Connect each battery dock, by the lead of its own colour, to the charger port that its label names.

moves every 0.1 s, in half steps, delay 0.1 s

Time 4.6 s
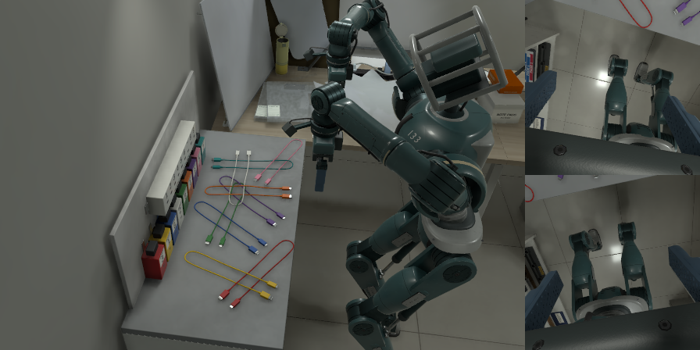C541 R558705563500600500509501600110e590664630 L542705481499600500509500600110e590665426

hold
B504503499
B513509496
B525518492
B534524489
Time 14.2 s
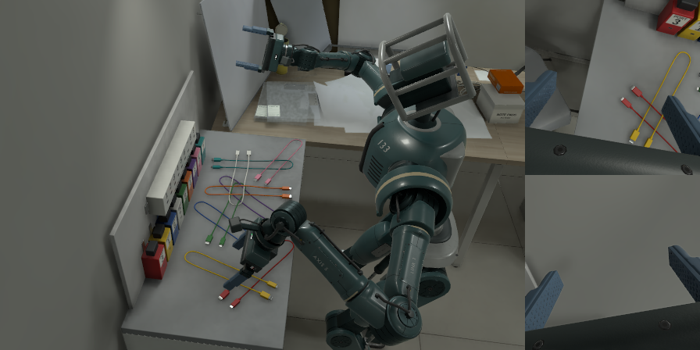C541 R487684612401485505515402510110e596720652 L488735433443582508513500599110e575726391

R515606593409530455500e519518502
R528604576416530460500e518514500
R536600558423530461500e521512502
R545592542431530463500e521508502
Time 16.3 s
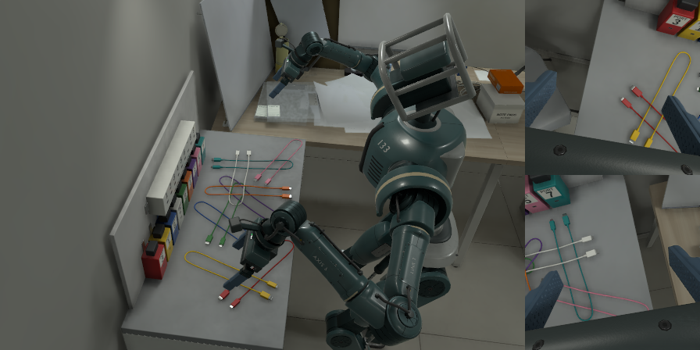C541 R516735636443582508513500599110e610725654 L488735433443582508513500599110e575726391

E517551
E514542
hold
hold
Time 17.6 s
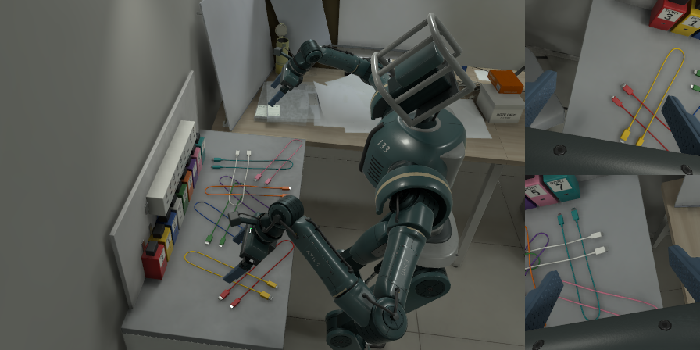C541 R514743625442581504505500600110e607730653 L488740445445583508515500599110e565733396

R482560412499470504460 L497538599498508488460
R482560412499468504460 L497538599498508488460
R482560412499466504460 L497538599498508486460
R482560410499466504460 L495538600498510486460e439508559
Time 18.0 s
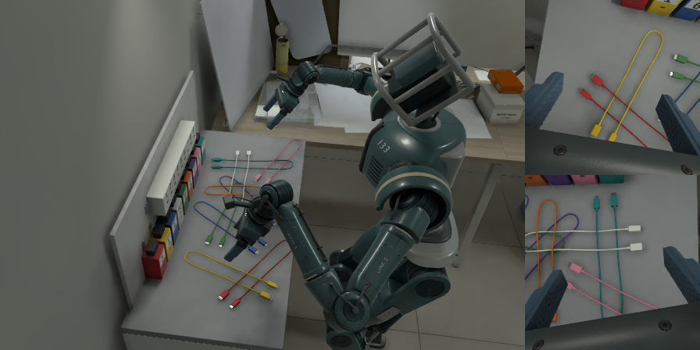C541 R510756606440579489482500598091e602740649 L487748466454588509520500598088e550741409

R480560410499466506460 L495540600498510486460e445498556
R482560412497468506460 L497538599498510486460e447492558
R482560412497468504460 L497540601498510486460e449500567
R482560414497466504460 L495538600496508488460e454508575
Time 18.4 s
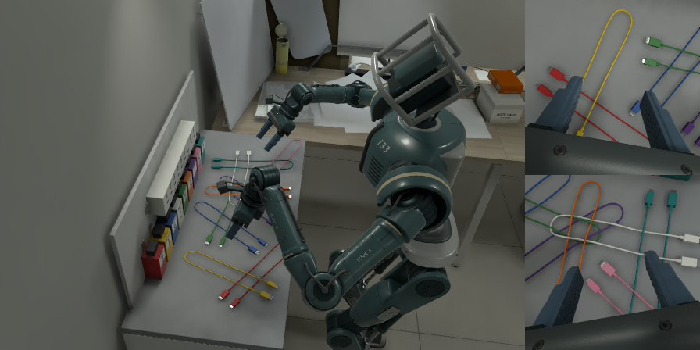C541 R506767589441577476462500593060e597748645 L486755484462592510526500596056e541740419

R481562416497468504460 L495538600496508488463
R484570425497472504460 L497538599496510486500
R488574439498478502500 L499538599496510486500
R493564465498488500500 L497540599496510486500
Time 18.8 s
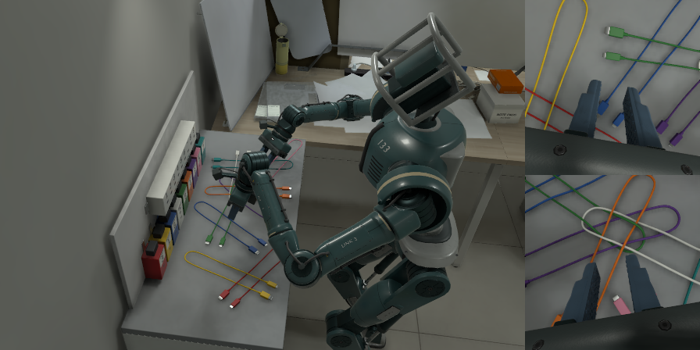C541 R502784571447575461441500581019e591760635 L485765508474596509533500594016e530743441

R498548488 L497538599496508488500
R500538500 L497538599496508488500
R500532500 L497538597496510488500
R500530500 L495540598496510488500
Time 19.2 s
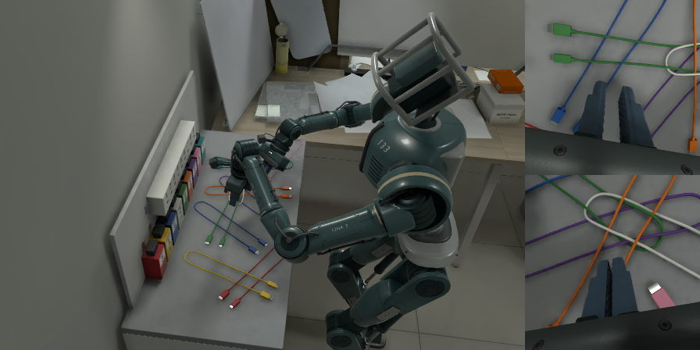C541 R501792569447575459440501580003e592763634 L485772527482598507539500592015e527743456

R502526500 L497542595496508488500
R502516500 L499552583497506492500
L499562567497504496500
L497558539500502498500
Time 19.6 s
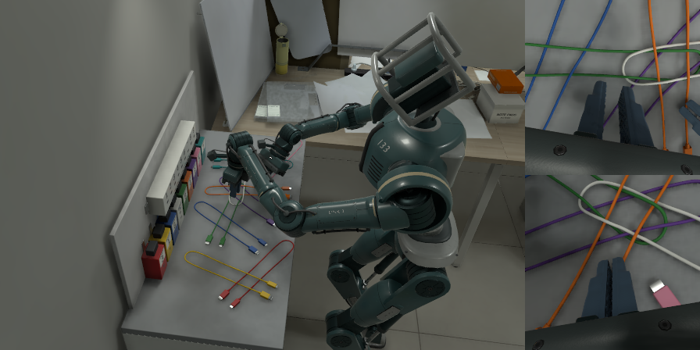C541 R502796569447575459440501580003e593764633 L484782546490599505544500590015e527742477

L498546516
L500526502
hold
hold
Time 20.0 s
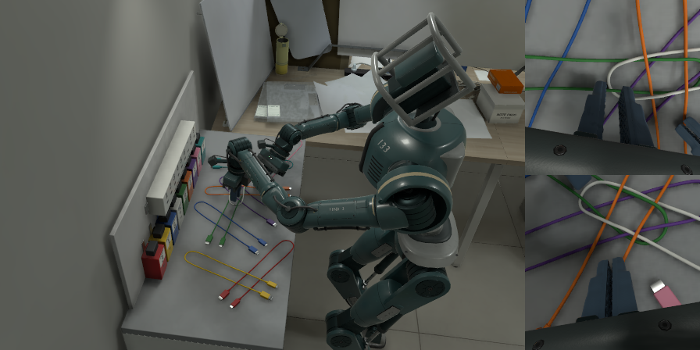C541 R502796569447575460440501580003e593764633 L484790549490599505544500590015e530744483

L496510499500502500500
L492520499500504500500
L492526499500504500500
L496526501500504500500
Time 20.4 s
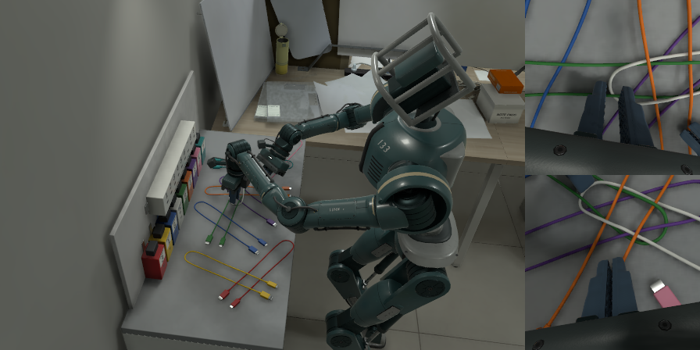C541 R502796569447575460440501580003e593764633 L483794549490599505546500589015e530745484

L500522500
L500516500
L500508500
hold
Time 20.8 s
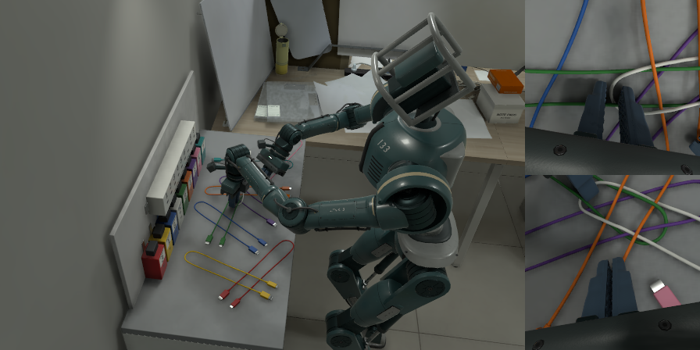C541 R502796569447575460440501580003e593764633 L482797549490599505547500588015e531746484

hold
L500500500500500500485
hold
hold
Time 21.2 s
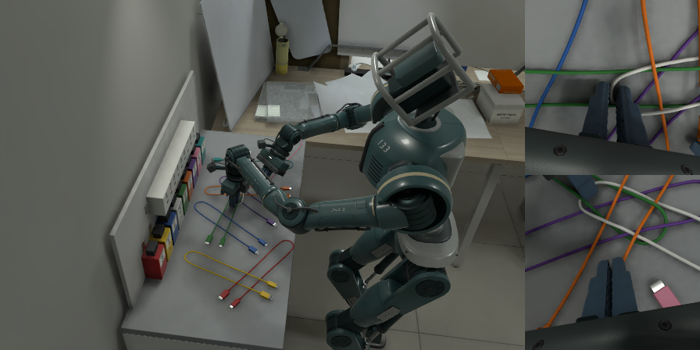C541 R502796569447575460440501580003e593764633 L482797549490599505547500588003e531746484

hold
hold
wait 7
L500486500
L500470498
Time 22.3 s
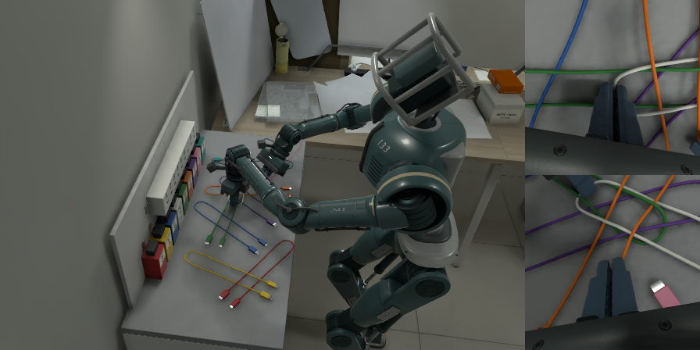C541 R502796569447575460440501580003e593764633 L482797549490599505547500588003e531746484

L499450494e486478488
L499438490e484472484
L496418482
L497404476
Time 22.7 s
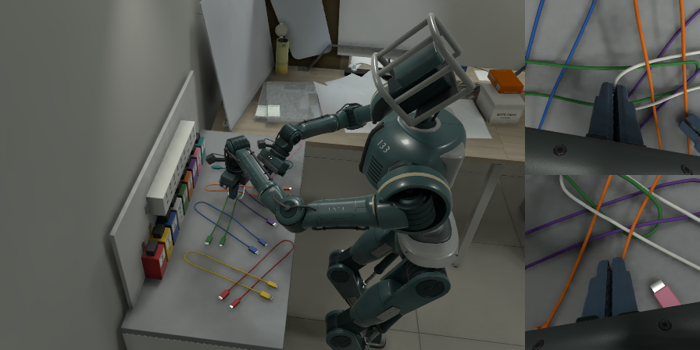C541 R502796569447575460440501580003e593764633 L482783547490599505547500588002e527740481

L497396474500494500500
L497396476500488500500
L498402482500476500500
L498412488500466500500e488446502
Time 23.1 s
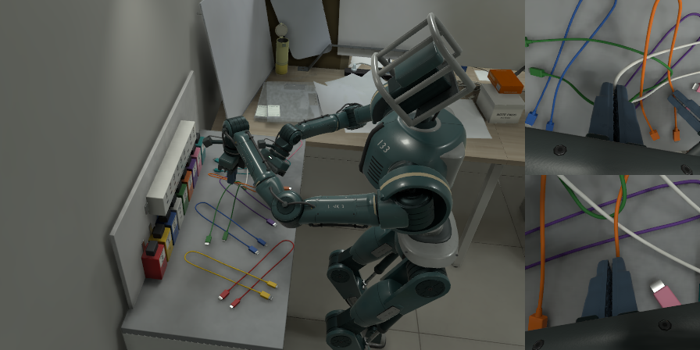C541 R502796569447575460440501580003e593764633 L482761542490599505538500592002e524732478

L499418492498462498500e490432501
L497420494498462498500e492424503
L499420496500462500500e494424503
L500420498500462500500e501420504
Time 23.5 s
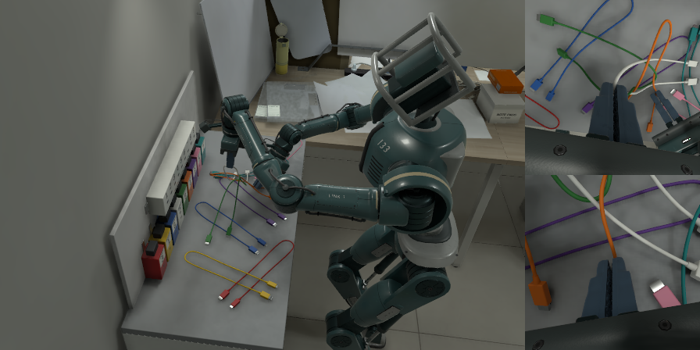C541 R502796569447575460440501580003e593764633 L482744541489599501511500599002e523716479

L500418498500460500500e505418509
L500418498500460500500e510420515
L500420498498462500500e517422520
L498422498498464500500e522432529
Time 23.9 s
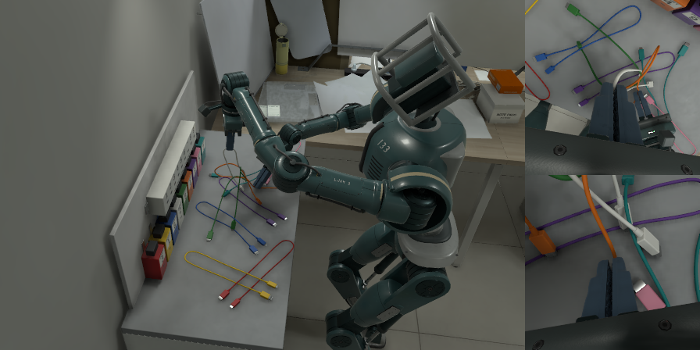C541 R502796569447575460440501580003e593764633 L482729540489599499485500599002e524703481

L498426498500468500500e522444531
L500434498500476500500
L500446498500486500500
L500462500500492500500
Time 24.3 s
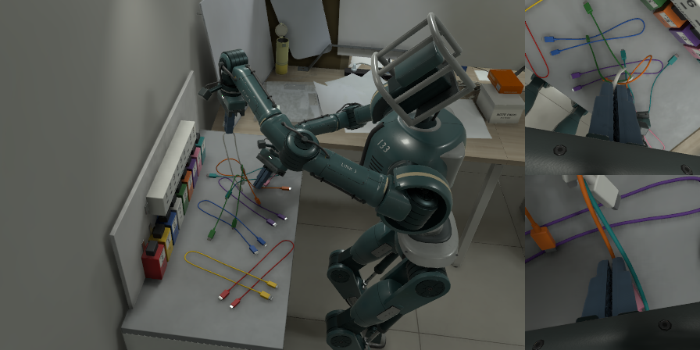C541 R502796569447575460440501580003e593764633 L482713540490599496464500593002e529689488

L500480500
hold
hold
hold
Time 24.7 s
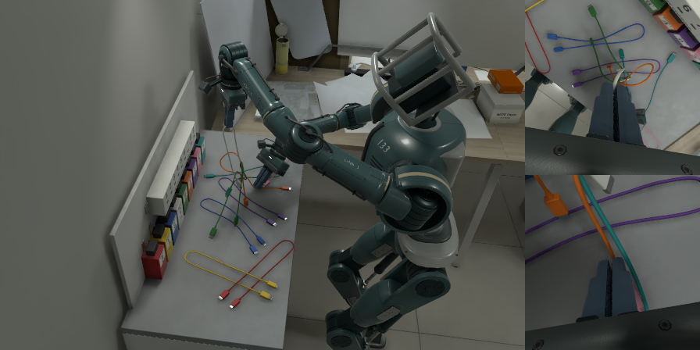C541 R502796569447575460440501580003e593764633 L482710540490599496462500593002e531688490

hold
hold
hold
L500498500
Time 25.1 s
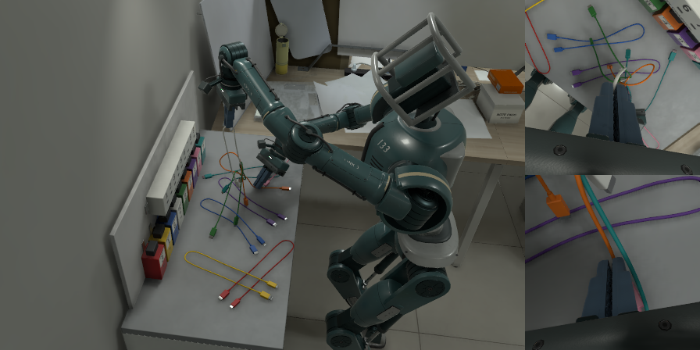C541 R502796569447575460440501580003e593764633 L482710540490599496462500593002e531688490

hold
hold
hold
hold
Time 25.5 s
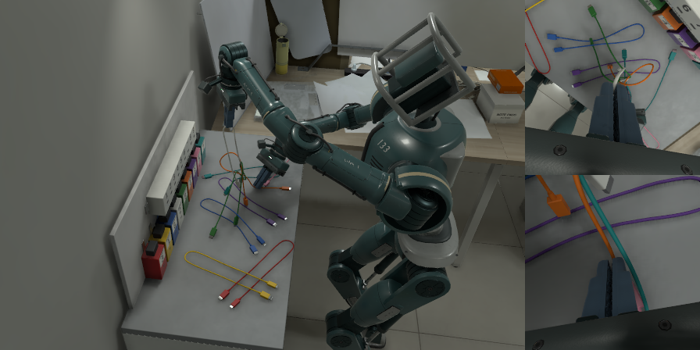C541 R502796569447575460440501580003e593764633 L482710540490599496462500593002e531688490

hold
hold
hold
hold
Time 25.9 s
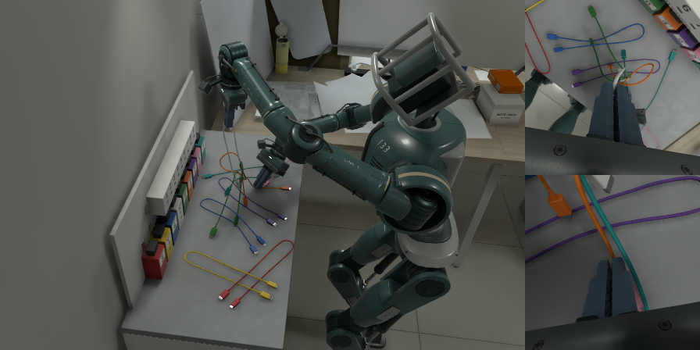C541 R502796569447575460440501580003e593764633 L482710540490599496462500593002e531688490

hold
hold
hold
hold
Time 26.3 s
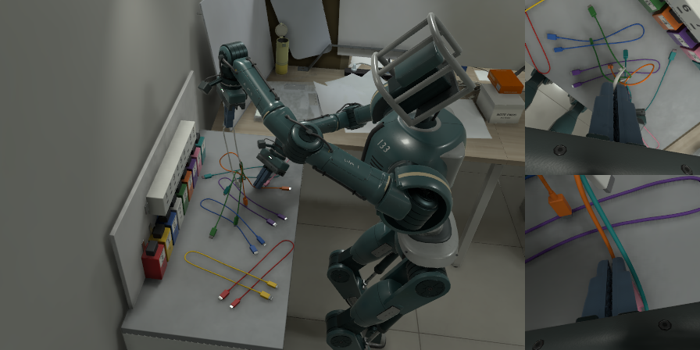C541 R502796569447575460440501580003e593764633 L482710540490599496462500593002e531688490

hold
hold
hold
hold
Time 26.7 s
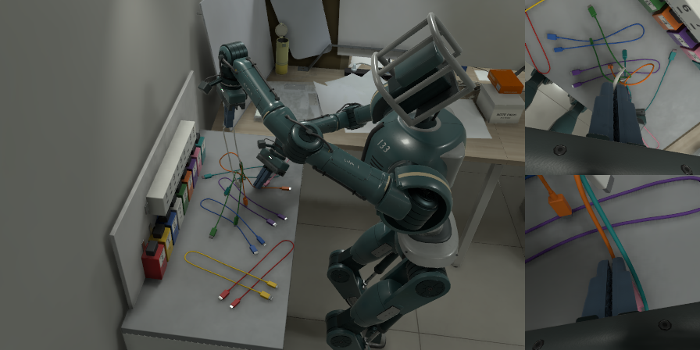C541 R502796569447575460440501580003e593764633 L482710540490599496462500593002e531688490

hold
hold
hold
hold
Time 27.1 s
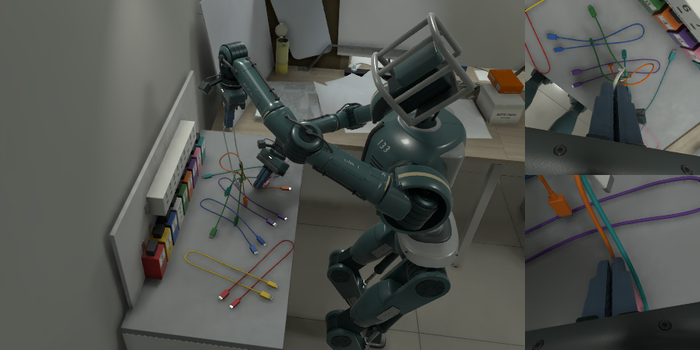C541 R502796569447575460440501580003e593764633 L482710540490599496462500593002e531688490

L499488494498500502500
L498474486499500504500
L497456476495500511500
L496442470492500517500e509464481
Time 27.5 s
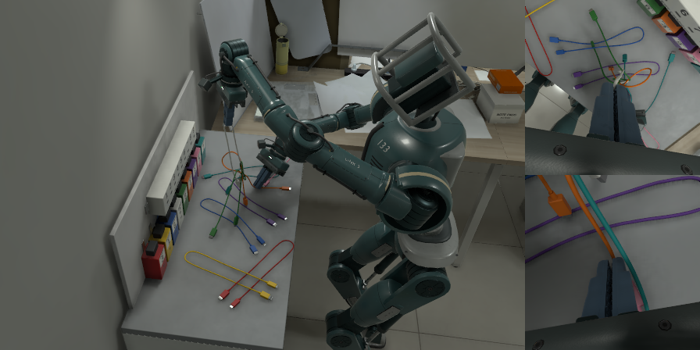C541 R502796569447575459440501580003e593764633 L481705537487599495462500593002e531685489

L496434468491500521500e515454476
L495430466491498523500e519450473
L495430464491498523500e519452473
L493430465491500523500e519458477
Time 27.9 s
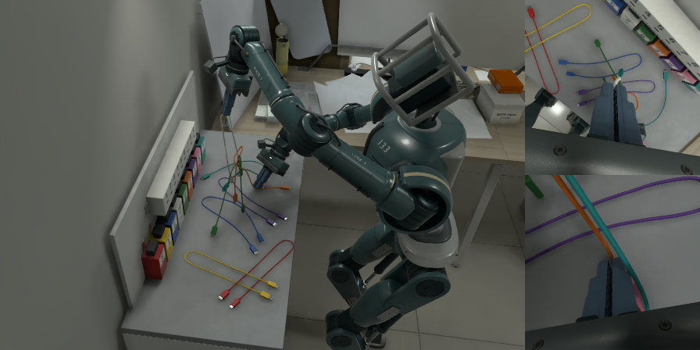C541 R502796569447575459440501580003e593764633 L480691530470595488462500592002e535675483

L493434467491500523500e520462481
R500502502 L496438468491500521500e522462483
L497450476494500513500e521468491
L498464482497500506500e514480500
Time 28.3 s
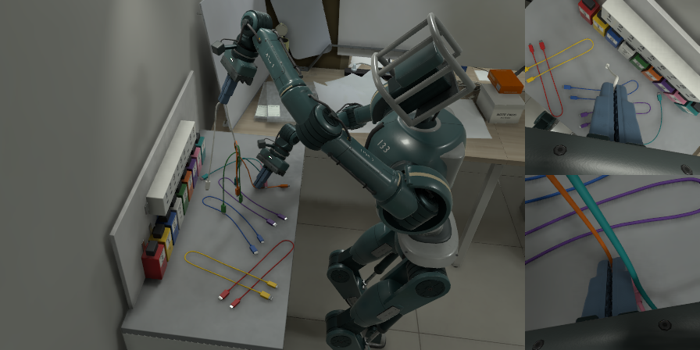C541 R502796569447574459440501580003e593764633 L480679524458589483462500592001e538669480

L497482492
hold
hold
hold
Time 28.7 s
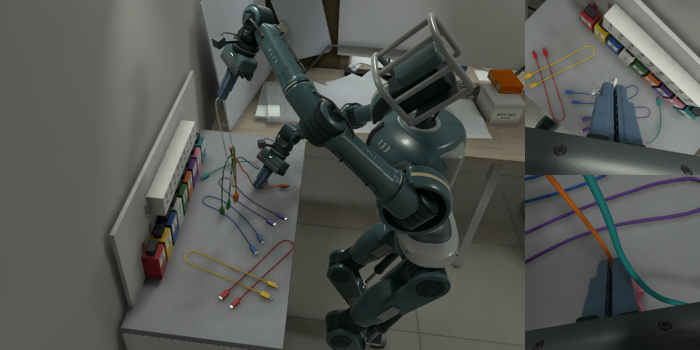C541 R502796569447575459440501580003e593764633 L479676522457588482462500592001e540667480

hold
hold
hold
hold
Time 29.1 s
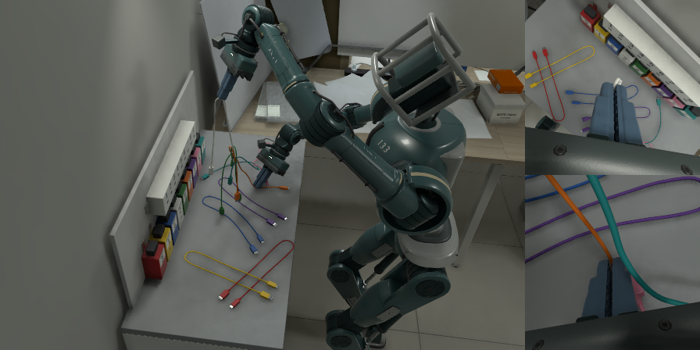C541 R502796569447575460440501580003e593764633 L479676522457588482462500592001e540667480

hold
hold
hold
L500500500
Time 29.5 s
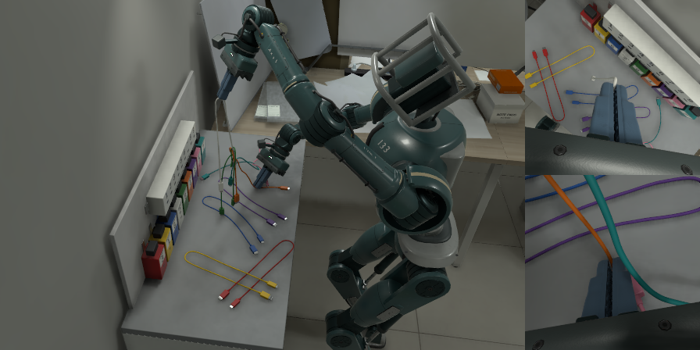C541 R502796569447575460440501580003e593764633 L479676522457588482462500592001e540667480

hold
hold
hold
hold
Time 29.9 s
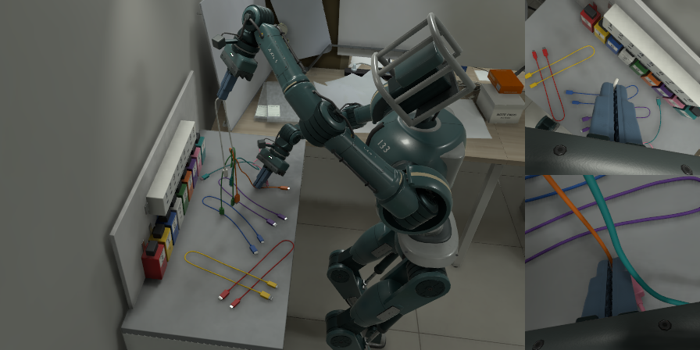C541 R502796569447575460440501580003e593764633 L479676522457588482462500592001e540667480

hold
hold
hold
hold
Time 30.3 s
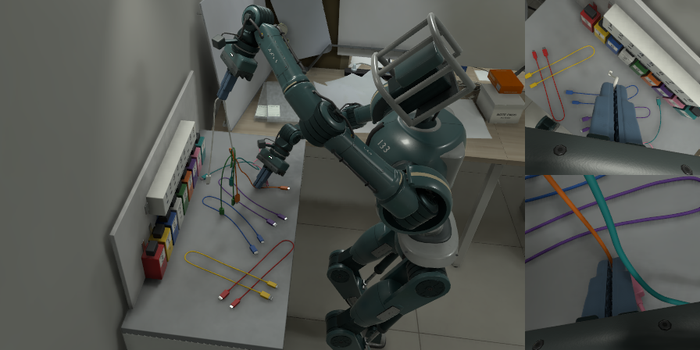C541 R502796569447575460440501580003e593764633 L479676522457588482462500592001e540667480

hold
hold
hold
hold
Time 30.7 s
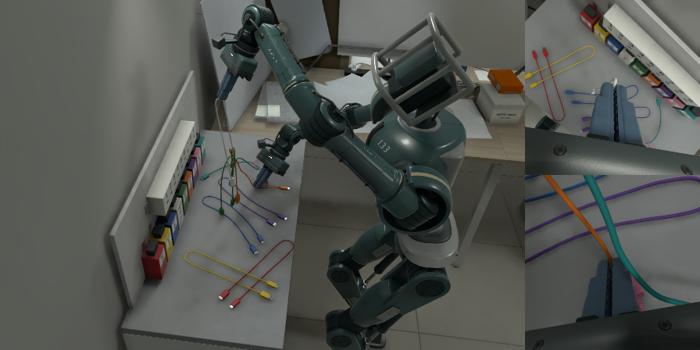C541 R502796569447575460440501580003e593764633 L479676522457588482462500592001e540667480

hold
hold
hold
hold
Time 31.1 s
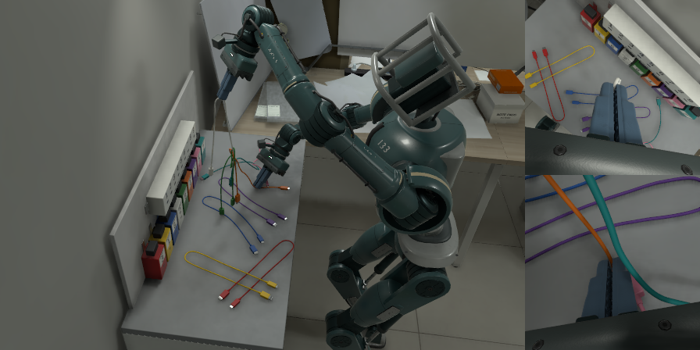C541 R502796569447575460440501580003e593764633 L479676522457588482462500592001e540667480

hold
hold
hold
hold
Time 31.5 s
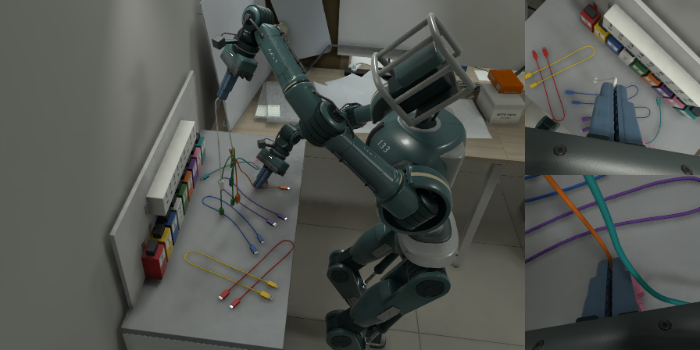C541 R502796569447575460440501580003e593764633 L479676522457588482462500592001e540667480

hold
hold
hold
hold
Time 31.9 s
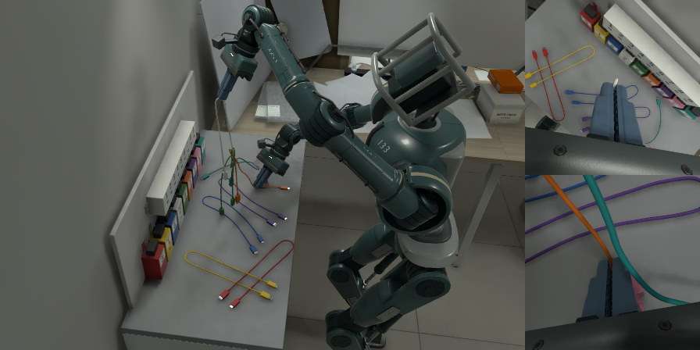C541 R502796569447575460440501580003e593764633 L479676522457588482462500592001e540667480

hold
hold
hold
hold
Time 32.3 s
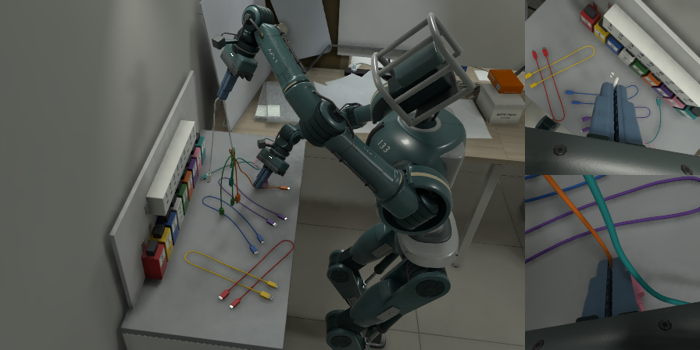C541 R502796569447575460440501580003e593764633 L479676522457588482462500592001e540667480

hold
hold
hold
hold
